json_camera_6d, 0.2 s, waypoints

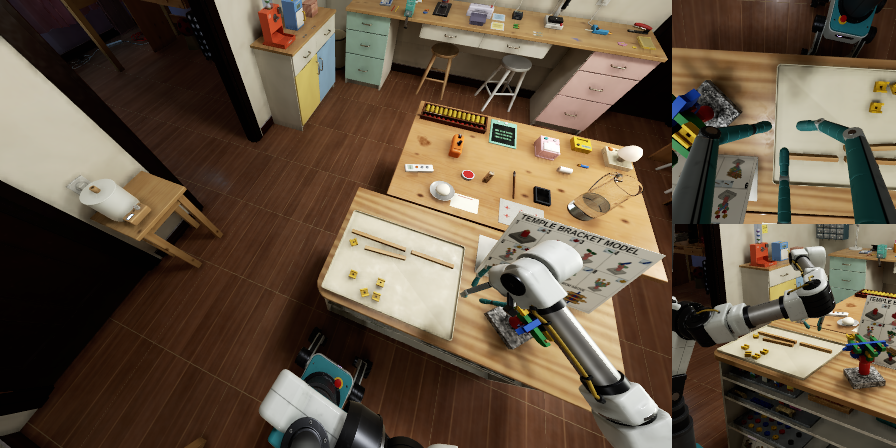R 442 221 715, 1 49 87, -65 -66 38, 43, tips 0 -28 199, 24 14 199, -24 14 199. Base. Camera 931, -1 -48 -88
{"arm": {"position": [0.442, 0.221, 0.715], "rotation": [-0.757, 0.577, -0.309, -0.654, -0.657, 0.376], "gripper": 0.043, "thumb": [0.000, -0.028, 0.199], "index": [0.024, 0.014, 0.199], "middle": [-0.024, 0.014, 0.199]}, "base": [0.000, 0.000, 0.000]}

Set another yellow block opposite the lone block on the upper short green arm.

{"arm": {"position": [0.375, 0.218, 0.751], "rotation": [-0.671, 0.649, -0.358, -0.741, -0.585, 0.330], "gripper": 0.043, "thumb": [0.000, -0.028, 0.199], "index": [0.024, 0.014, 0.200], "middle": [-0.024, 0.014, 0.199]}, "base": [0.000, 0.000, 0.000]}
